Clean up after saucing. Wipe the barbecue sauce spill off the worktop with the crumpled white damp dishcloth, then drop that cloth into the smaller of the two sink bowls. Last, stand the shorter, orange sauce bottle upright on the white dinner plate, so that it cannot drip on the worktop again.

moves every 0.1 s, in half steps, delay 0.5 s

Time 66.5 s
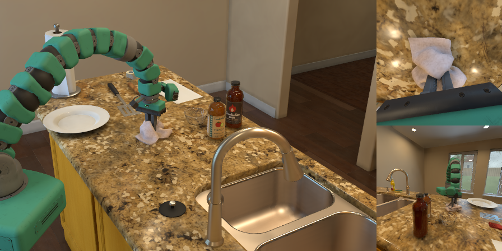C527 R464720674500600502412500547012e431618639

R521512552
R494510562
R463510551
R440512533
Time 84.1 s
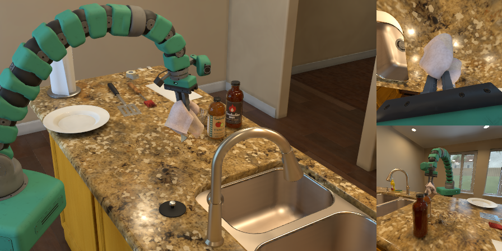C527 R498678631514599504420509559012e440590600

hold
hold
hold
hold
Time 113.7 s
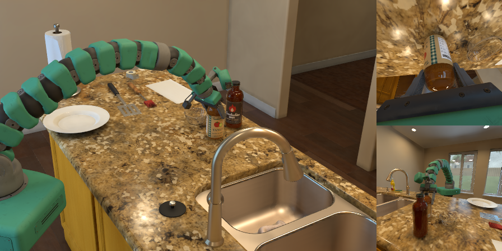C527 R528700674536585539428500569066e458622617

R499464498
R499470498
R499476498
R499486498
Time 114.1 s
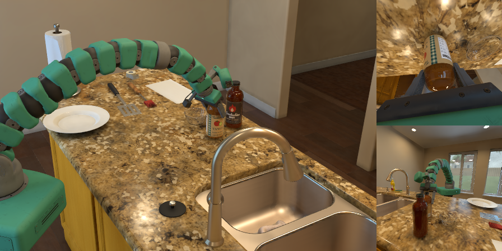C527 R528699674536585538428500569066e458621617

hold
hold
hold
hold
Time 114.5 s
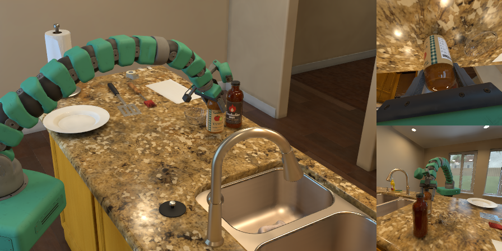C527 R528694674536585538428500569066e457618616

R487490499
R475490502
R455486507500498500500
R439488509500496500500
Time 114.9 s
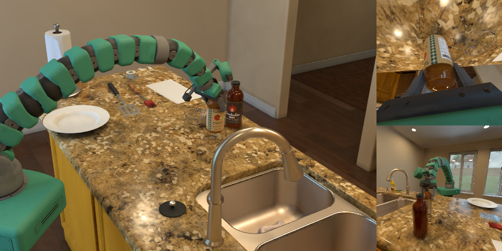C527 R528693674536585538428500569066e457618616

R417484515500494500500
R402484515
R397482519499494503500
R395482520499494503500
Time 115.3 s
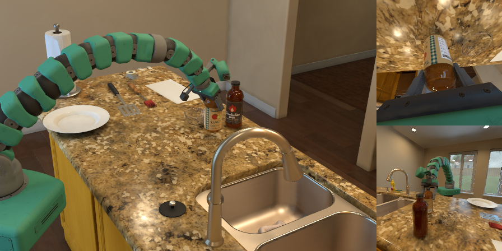C527 R525693674537585539428500569066e455616617

R394486518499494503500
R392484519498494501500e419466520
R394486518498494501500
R394490518500494500500
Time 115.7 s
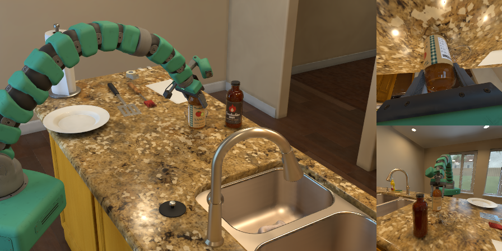C527 R508691677536584540426500567066e443608618

R395488520501494502500
R392494519499492503500
R394490522499492503500
R392492519499492503500
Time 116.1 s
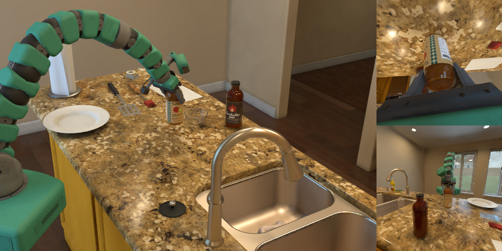C527 R486689681535585541423501564066e428600621

R392494519
R393494521500494500500
R392494519500492500500
R394494518
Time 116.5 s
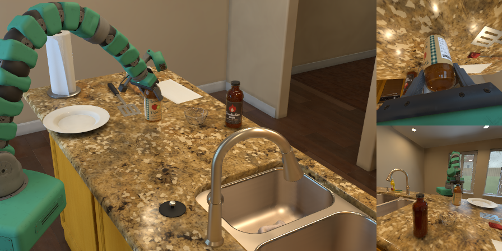C527 R465688685533584543420500560066e412595624

R393494521499494503500
R391496520498494501500
R394496518500492500500
R392494519
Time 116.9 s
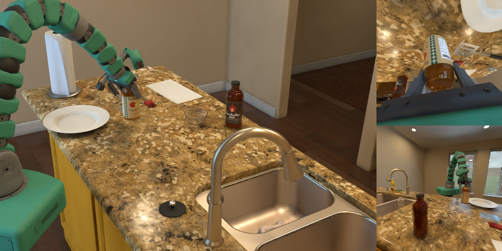C527 R443688689531584544418500557066e395592626

R392492519499494503500
R392492519499494503500
R402494517500492500500
R411498517
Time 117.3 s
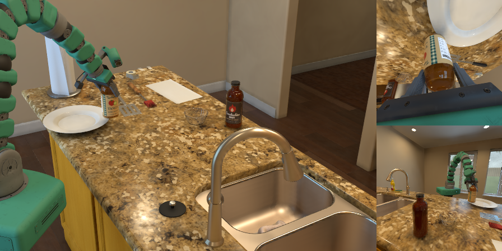C527 R421688693529585545416500554066e378591628

R431508513500496500500
R449518509501496502500
R473524503
R487520499
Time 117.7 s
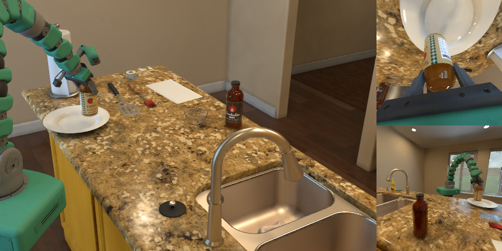C527 R400688697527585546414500551066e360591629

R497508497
R498498496
hold
hold
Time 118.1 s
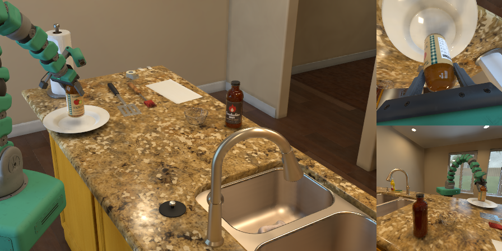C527 R387691700526585547412500548066e349594630

hold
R499498498
R499504498
R499506498
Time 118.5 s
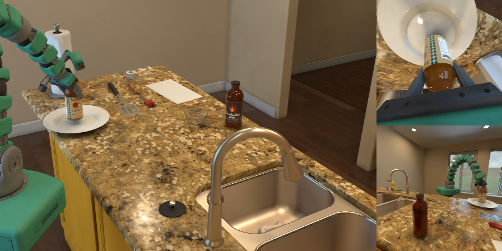C527 R386694700525585547412500548066e349595632

R498506496
R498504496
R501506497
R501506497
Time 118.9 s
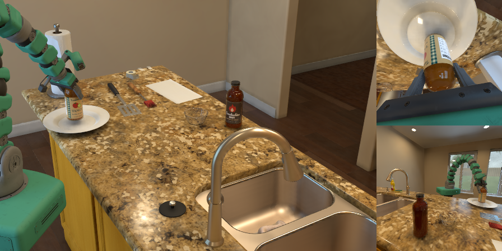C527 R386695700525585547412500548066e349595632

R501506497
R499506498
R499506498
R499494498
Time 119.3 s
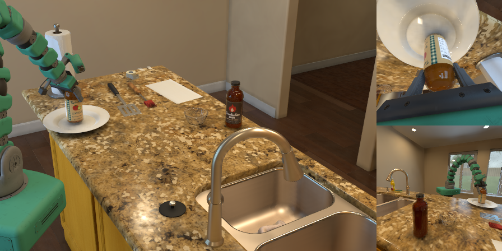C527 R386697700525585547412500548066e350597633

hold
hold
hold
hold
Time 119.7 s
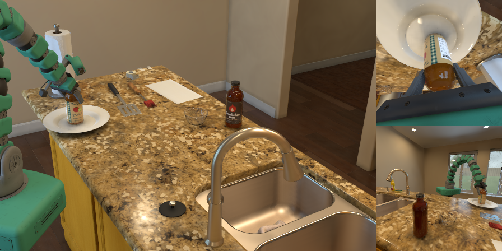C527 R386699700526585547412500548066e350598634

hold
R499498498500500500540
R499498498500500500540
R499498498500500500540
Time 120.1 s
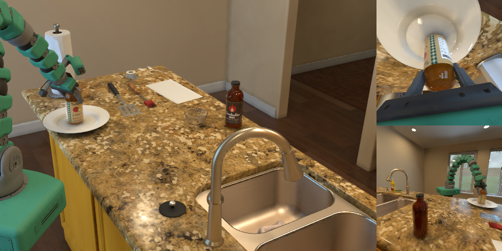C527 R386699700525585547412500548066e350598634

R501498497500500500514
hold
hold
hold
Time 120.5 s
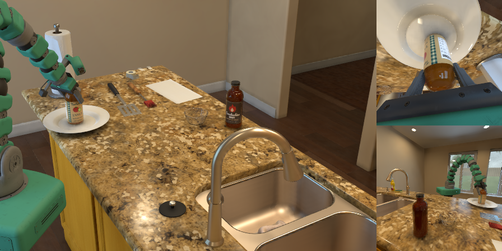C527 R386699700525585547412500548080e350598634

R500496500
R499492498
R498480495
R495462489
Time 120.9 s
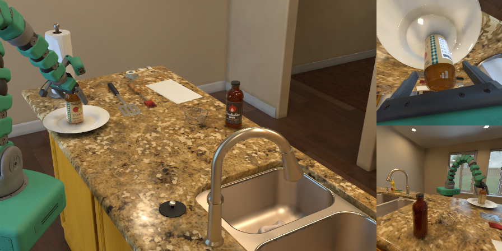C527 R386699700525585547412500548109e350598634

R490434482
R487412475
R481402467
R479402461
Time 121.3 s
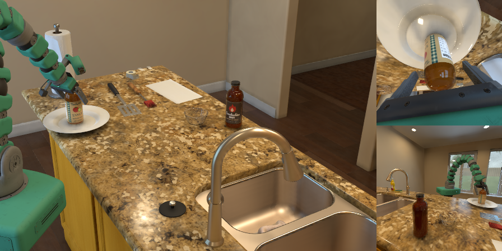C527 R386698699525585546412500548109e350598634

R471416449
R470432446
R474454455
R483472472
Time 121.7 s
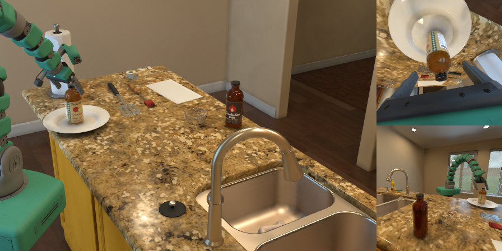C527 R384684695525585547412500548109e346591626

R492490486
hold
hold
hold
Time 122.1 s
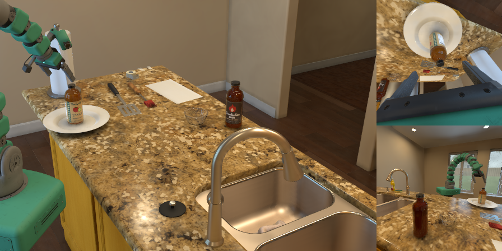C527 R378668685525584547412499548109e339582610

hold
hold
hold
hold
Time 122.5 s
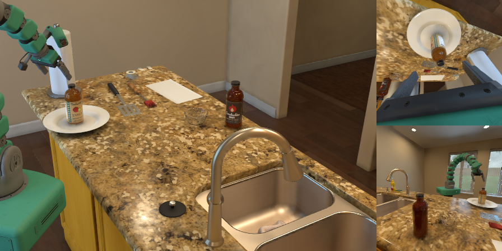C527 R377666683525585547412500548109e336580605

hold
hold
hold
hold
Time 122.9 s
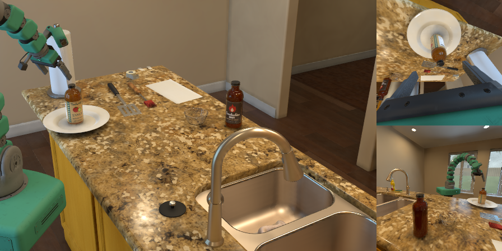C527 R377666683525585547412500548109e336580606

hold
hold
hold
hold
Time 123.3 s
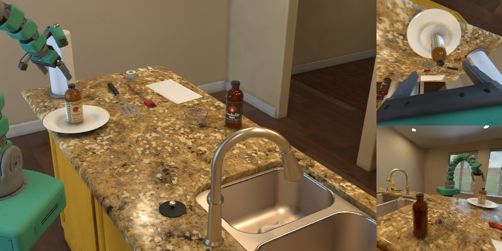C527 R377666683525585547412500548109e336580606

hold
hold
hold
hold
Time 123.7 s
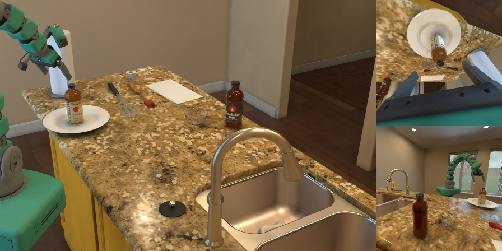C527 R377666683525585547412500548109e336580606

done
